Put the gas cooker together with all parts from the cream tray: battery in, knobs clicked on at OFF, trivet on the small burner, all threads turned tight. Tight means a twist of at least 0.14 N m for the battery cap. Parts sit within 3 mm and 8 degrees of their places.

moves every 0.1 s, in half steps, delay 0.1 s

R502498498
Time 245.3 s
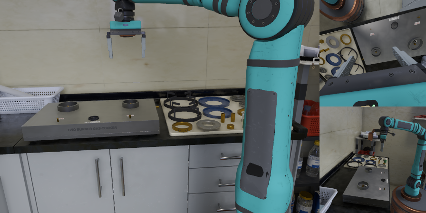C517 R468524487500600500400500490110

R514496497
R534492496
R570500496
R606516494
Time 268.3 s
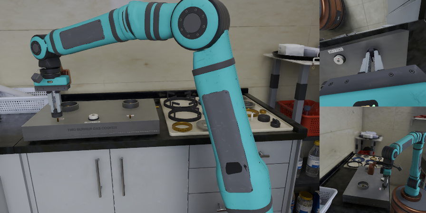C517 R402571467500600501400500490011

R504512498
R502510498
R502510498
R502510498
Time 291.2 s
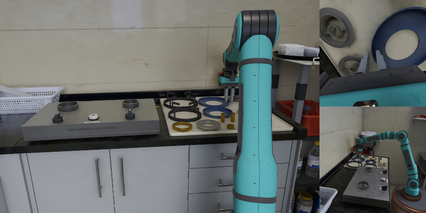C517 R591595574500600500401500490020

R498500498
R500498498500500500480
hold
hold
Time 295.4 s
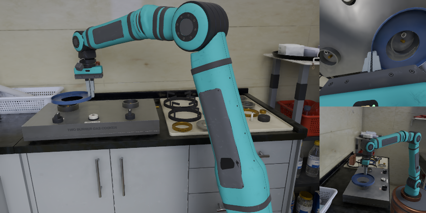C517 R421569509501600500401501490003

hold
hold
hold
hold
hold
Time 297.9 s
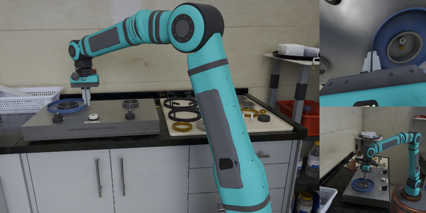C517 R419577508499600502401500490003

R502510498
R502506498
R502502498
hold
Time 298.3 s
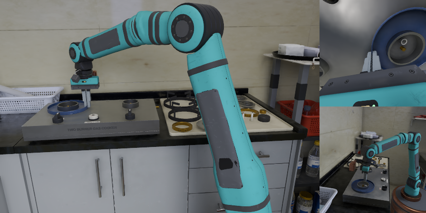C517 R419579508499600501401499490003

hold
R502500498502500500512
hold
hold
hold
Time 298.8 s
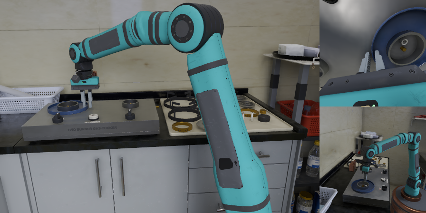C517 R419579508499600502400499490015

hold
hold
R502478500
R506462500
R524452499
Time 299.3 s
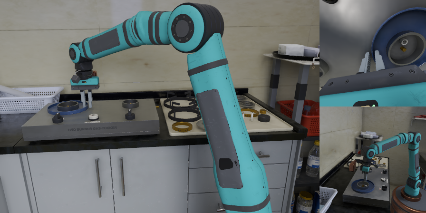C517 R419579508499600502400499490015

R550456495
R590462495
R624470493
R650478494
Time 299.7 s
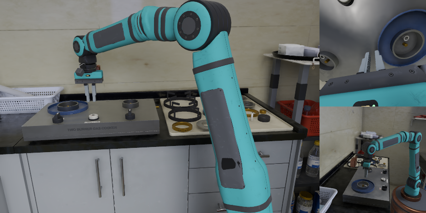C517 R426571508499600502401499490015

R660484494500500498507
R662490493
R664492493
R664494493
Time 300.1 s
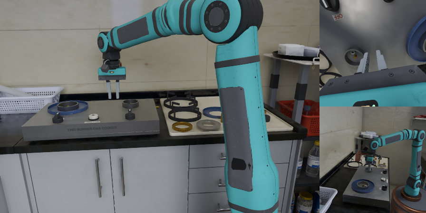C517 R455569507499600502400500490022

R666496493
R664498493
R664498493
R664500493
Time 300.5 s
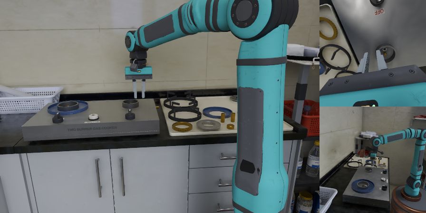C517 R483568506499600502400499490022

R666500493498500498500
R666502493
R664504493
R664506493
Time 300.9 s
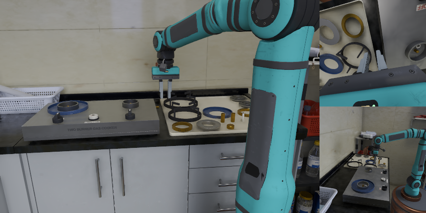C517 R511569505499600501400499490022

R664506493
R666510495
R664510495
R664514495
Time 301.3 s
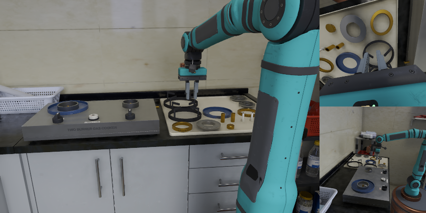C517 R539571505499600501400499490022

R664514493500500498500
R664516493
R660520494
R644524496
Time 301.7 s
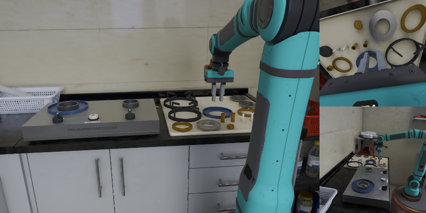C517 R566574504499600501400499490022

R624528495
R590530497
R558528497
R530520498
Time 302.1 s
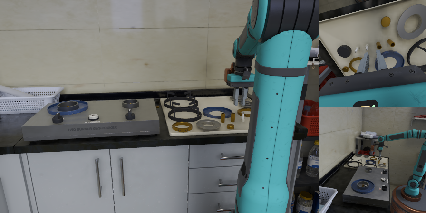C517 R586579503499600501400499490022

hold
R504500500
hold
hold
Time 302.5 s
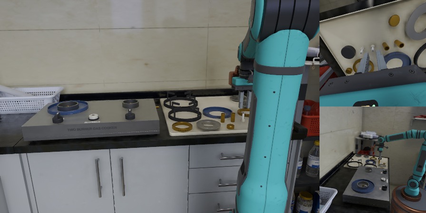C517 R588581503500600501400500490022

hold
hold
hold
R498498498
hold
hold
R498498498
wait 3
R500514498
R500530498
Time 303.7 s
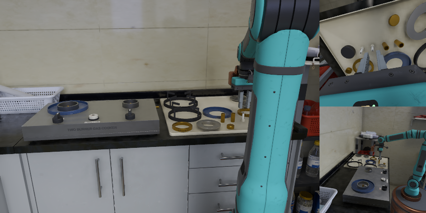C517 R588581503500600501400500490022

R500544498
R500546498
R500536498
R500520498
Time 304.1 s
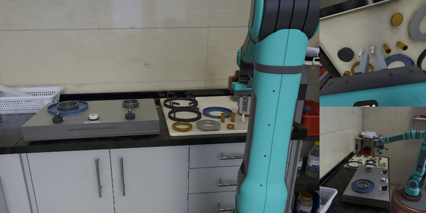C517 R588588503500600500400500490022

R500508498
hold
hold
R500498498500500500478
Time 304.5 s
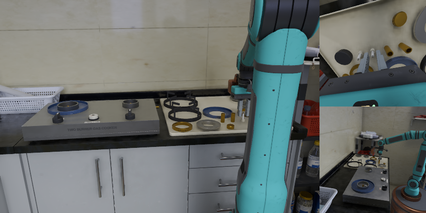C517 R588590503500600501400500490022

hold
hold
hold
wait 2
R498476498
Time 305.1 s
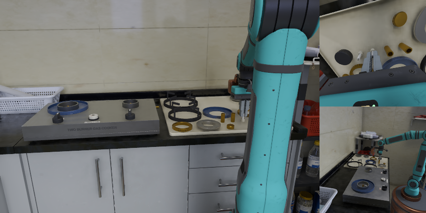C517 R588590503500600500400500490007

R494450498
R470416498
R440394497
R402396497
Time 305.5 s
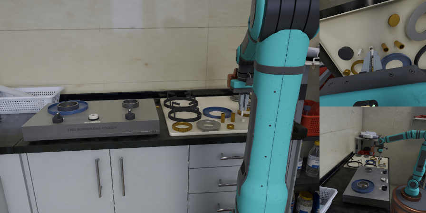C517 R584579503500600501400500490007

R372410497
R352430496
R342444496
R338454497
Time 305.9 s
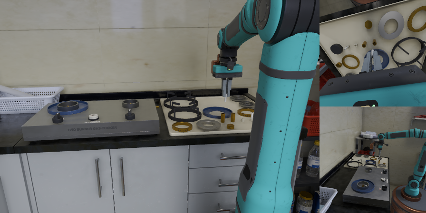C517 R561565503501600501401501490007

R336464497
R334470497
R331476495
R330480497
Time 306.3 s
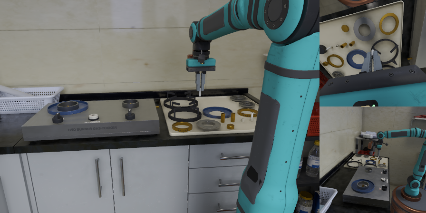C517 R533560503501600501400501490007

R329482495
R329486495498500502500
R331490495
R332492497
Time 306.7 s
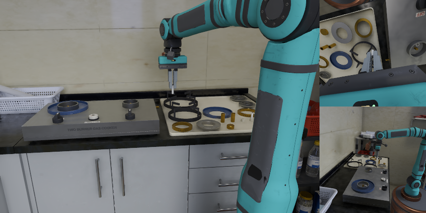C517 R508557502501600501401501490007

R332494497
R330496497
R330498497
R330500497
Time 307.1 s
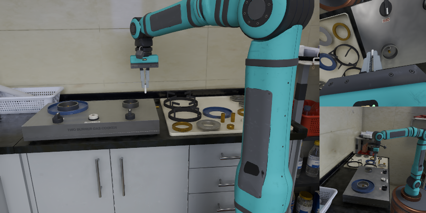C517 R476556502501600500401501490007

R332502497
R332506497
R332508497
R332510497
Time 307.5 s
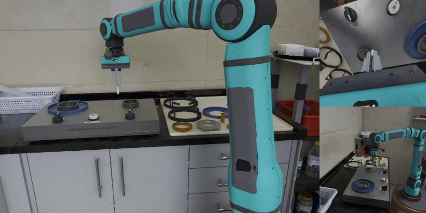C517 R450557502501600500401501490007

R332512497
R334516497
R338522497
R352526496
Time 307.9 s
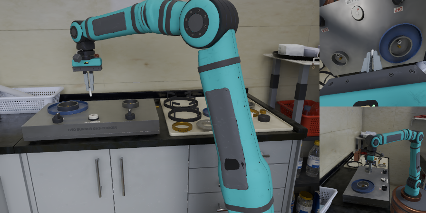C517 R418559501501600500401501490007

R372528497
R408528497
R442526499
R472518497
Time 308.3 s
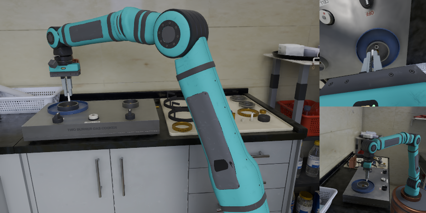C517 R400565501501600500400501490007

R488508499
hold
hold
hold
hold
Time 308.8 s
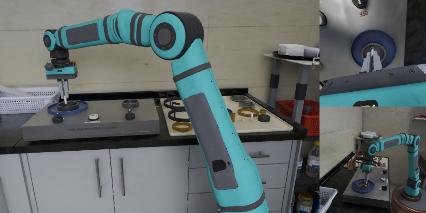C517 R398566501500600500400500490007

hold
R504496498
R506496498
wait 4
R502500500
R502506500
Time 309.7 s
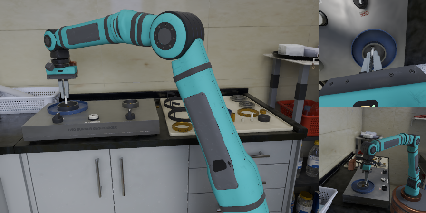C517 R399566501500600500400500490007

R502510500
R502510498
R502508498
R502508498
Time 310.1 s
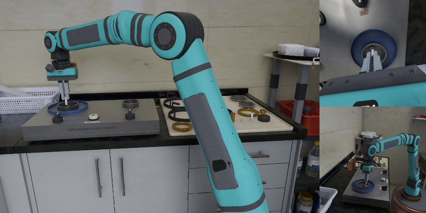C517 R399568501500600500400500490007

R502508498
R502510498
R502510498
R502508498
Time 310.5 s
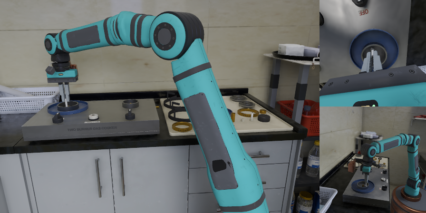C517 R399570501500600500400500490007

R502508500
R502508500
R502510498
R502508498
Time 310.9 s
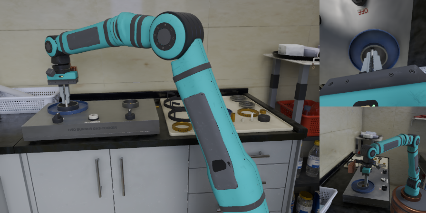C517 R398572501500600500400500490007

hold
R502500498
hold
R502498498
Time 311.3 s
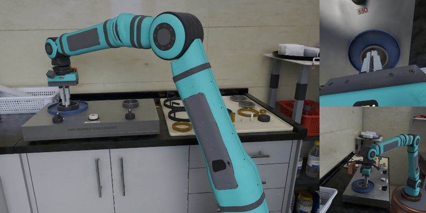C517 R399573501500600500400500490007

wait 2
R502502498
R502508498
R502512498
R502516498
R502518500
